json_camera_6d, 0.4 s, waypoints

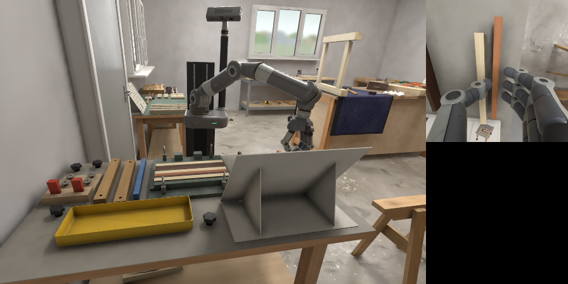R 386 48 1050, -9 93 37, 98 2 19, 22, tips 0 -24 176, 30 22 178, 0 21 178, -30 22 178. Base. Camera 1353, 3 -93 -37
{"arm": {"position": [0.386, 0.048, 1.050], "rotation": [-0.173, -0.377, 0.910, 0.981, 0.019, 0.194], "gripper": 0.022, "thumb": [0.000, -0.024, 0.176], "index": [0.030, 0.022, 0.178], "middle": [0.000, 0.021, 0.178], "ring": [-0.030, 0.022, 0.178]}, "base": [0.000, 0.000, 0.000]}

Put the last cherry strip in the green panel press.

{"arm": {"position": [0.385, 0.089, 1.067], "rotation": [-0.171, -0.373, 0.912, 0.981, 0.023, 0.193], "gripper": 0.022, "thumb": [0.000, -0.024, 0.176], "index": [0.030, 0.022, 0.178], "middle": [0.000, 0.021, 0.178], "ring": [-0.030, 0.021, 0.178]}, "base": [0.000, 0.000, 0.000]}
